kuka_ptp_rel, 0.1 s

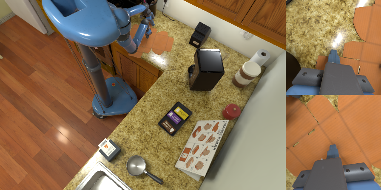R joints -31 20 76 -5 -82 20, 542 46 18, 24 6 -97, 20 -98 0, 0. L joints 1 38 43 22 -67 -60, 699 148 17, 26 -34 -90, -80 -61 -1, 0. Torso joints 816. Base. Camera -372 -1004 1458, 29 34 -90, 79 -61 2

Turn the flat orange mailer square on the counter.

R: PTP_REL {A1 0.09, A2 0.01, A3 -0.04, A4 0.06, A5 0.04, A6 -0.08}
R: GRIP(0.4)
L: PTP_REL {A1 0.43, A2 -2.19, A3 3.84, A4 -0.98, A5 -0.66, A6 3.21}
L: GRIP(0.1)
